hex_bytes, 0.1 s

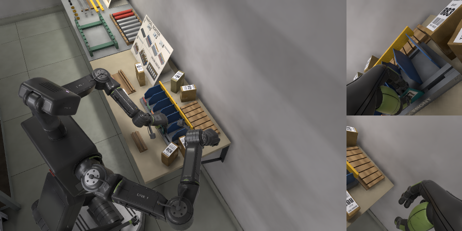R 168 1063 616, 1 100 2, 73 -2 68, 26, tips 15 26 125, 24 67 125, 6 67 125, -10 40 66, -22 39 59. L -48 1257 838, 2 98 20, -88 12 -46, 0, tips 14 -38 124, 24 -54 125, 6 -54 125, -10 -43 56, -22 -42 51. Base. Camera 1326, 1 81 59, 100 -1 0

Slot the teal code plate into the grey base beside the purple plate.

7F8801803800800800BB780080080080080080080080080080080080080080080080B7FE80B7F97D980CFE7800800800800800800800800800800800800800800800800800800
